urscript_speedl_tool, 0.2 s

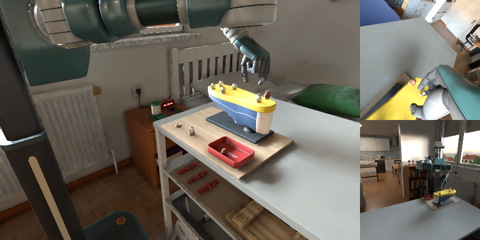R 237 198 668, -1 100 1, 76 1 -65, 19, tips 15 23 124, 15 71 126, 6 44 74, -10 40 66, -21 39 59. Base. Camera 397, -2 45 89, 100 4 0

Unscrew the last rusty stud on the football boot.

speedl(in_tool([0.038, 0.150, 0.003, -0.03, -0.01, 0.65]), a=5)
rq_move(204)
set_thumb([0.000, 0.000, 0.000])
set_index([0.000, 0.000, 0.000])
set_middle([0.000, 0.000, 0.000])
set_ring([0.000, 0.000, 0.000])
set_little([0.000, 0.000, 0.000])
set_base([0.000, 0.000, 0.00])
